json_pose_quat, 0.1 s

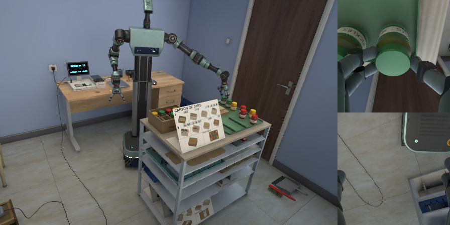R 98 -277 802, 0 1 -100, -9 100 1, 126, tips 0 -75 146, 12 74 147, -12 74 147. L 338 771 944, -4 20 -98, -97 -23 0, 39, tips 0 28 145, 12 -28 146, -12 -28 146. Base. Camera 2214 -298 1751, -86 24 -45, 22 97 9
{"right": {"position": [0.098, -0.277, 0.802], "rotation": [0.001, -0.043, 0.999, 0.004], "gripper": 0.126, "thumb": [0.000, -0.075, 0.146], "index": [0.012, 0.074, 0.147], "middle": [-0.012, 0.074, 0.147]}, "left": {"position": [0.338, 0.771, 0.944], "rotation": [0.065, -0.779, 0.618, 0.080], "gripper": 0.039, "thumb": [0.000, 0.028, 0.145], "index": [0.012, -0.028, 0.146], "middle": [-0.012, -0.028, 0.146]}, "base": [0.000, 0.000, 0.000]}

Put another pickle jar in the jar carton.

{"right": {"position": [0.098, -0.278, 0.802]}, "left": {"position": [0.338, 0.771, 0.957], "rotation": [0.066, -0.779, 0.618, 0.080], "gripper": 0.024, "thumb": [0.000, 0.003, 0.136], "index": [0.012, -0.009, 0.141], "middle": [-0.012, -0.009, 0.141]}}
